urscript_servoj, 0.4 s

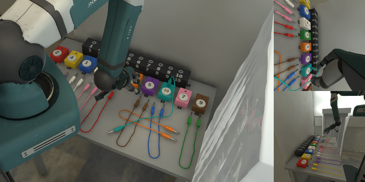R joints -15 69 129 -72 -53, 475 97 886, 54 -35 -77, 57 82 3, 16, tips 15 25 124, 15 68 126, 6 43 74. Torso joints 831. Base. Camera -12 -411 1653, 46 48 -75, 79 -60 9
servoj([-0.2705, 1.2062, 2.2492, -1.2510, -0.9205])
rq_move(214)
set_thumb([0.015, 0.025, 0.124])
set_index([0.015, 0.068, 0.126])
set_middle([0.006, 0.043, 0.074])
set_torso([0.831])
set_base([0.000, 0.000, 0.0000])

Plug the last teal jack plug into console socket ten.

servoj([-0.3238, 1.4218, 2.3753, -1.5642, -0.8483])
rq_move(213)
set_index([0.015, 0.068, 0.125])
set_middle([0.006, 0.044, 0.074])
set_base([0.000, 0.000, -0.0002])
